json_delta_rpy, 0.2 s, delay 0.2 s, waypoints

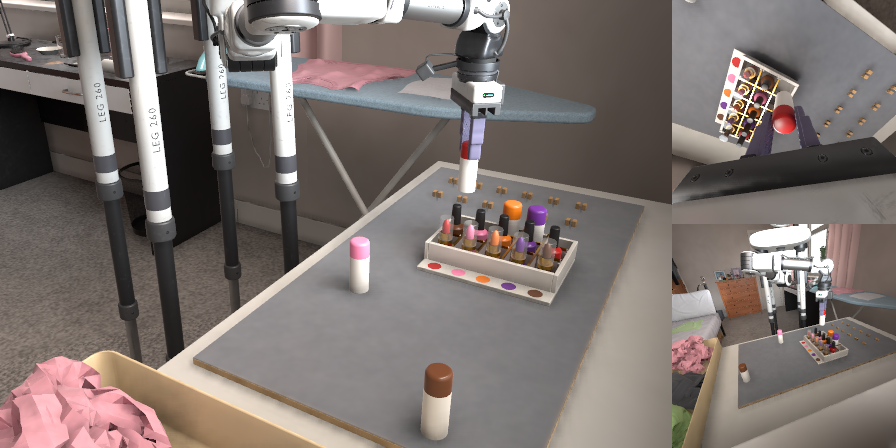R 584 209 189, 0 0 -100, -85 53 0, 30. Base. Camera 1224 -638 540, -69 59 -43, 65 76 0

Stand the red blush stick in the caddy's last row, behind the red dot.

{"arm": {"position": {"x": 0.0, "y": 0.0, "z": -9.0}, "rotation": {"roll": 0.3, "pitch": -0.4, "yaw": 0.2}, "grip": 0.23}, "base": {"forward": -0.1, "left": 0.2, "turn_left": 0.0}}
